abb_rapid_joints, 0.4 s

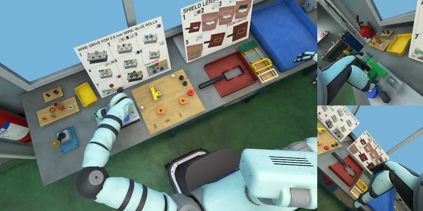R joints -15 97 76 118 147 -125 77, 321 -393 347, 0 0 -100, 100 0 0, 81, tips 13 -10 103, 18 89 104, 3 89 105. L joints 115 71 -115 99 108 -101 163, 547 364 116, 10 -1 -99, -18 -98 -1, 13, tips 13 -21 104, 13 -57 105, 6 -37 53. Torso joints 230. Base. Camera 243 240 966, 28 -13 -95, -42 -91 0
T_ROB_R: MoveAbsJ [-15.3,97.1,75.7,117.9,147.2,-124.5,76.9], vmax, fine, tool0;
T_ROB_R: g_MoveTo 80.6;
T_ROB_R: Set_thumb [12.6,-10.3,103.3];
T_ROB_R: Set_index [17.8,89.0,104.3];
T_ROB_R: Set_middle [3.4,89.5,105.3];
T_ROB_L: MoveAbsJ [115.1,70.5,-115.4,99.0,108.2,-100.7,162.9], vmax, fine, tool0;
T_ROB_L: g_MoveTo 13.5;
T_ROB_L: Set_thumb [12.6,-21.3,104.1];
T_ROB_L: Set_index [13.2,-57.4,105.3];
T_ROB_L: Set_middle [5.6,-37.4,53.1];
Set_torso [230.3];
Set_base [0.0,0.0,0.0];

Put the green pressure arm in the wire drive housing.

T_ROB_R: MoveAbsJ [-15.3,97.0,75.7,117.9,147.3,-124.6,76.9], vmax, fine, tool0;
T_ROB_L: MoveAbsJ [115.0,70.4,-115.4,99.1,108.1,-100.6,163.2], vmax, fine, tool0;
T_ROB_L: g_MoveTo 0.0;
T_ROB_L: Set_thumb [17.0,-53.4,90.1];
T_ROB_L: Set_index [18.8,-25.0,90.4];
T_ROB_L: Set_middle [5.6,-37.5,53.1];
Set_base [0.0,0.1,0.0];
